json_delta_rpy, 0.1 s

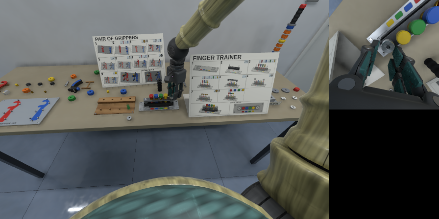R 625 -233 78, 0 0 -100, 94 35 0, 31. Base. Head -17 46. Camera 127 -25 512, 66 -20 -72, -29 -96 0

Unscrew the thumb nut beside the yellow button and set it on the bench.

{"arm": {"position": {"x": -4.2, "y": 0.0, "z": 0.1}, "rotation": {"roll": 0.0, "pitch": 0.1, "yaw": -12.6}, "grip": 0.35}}
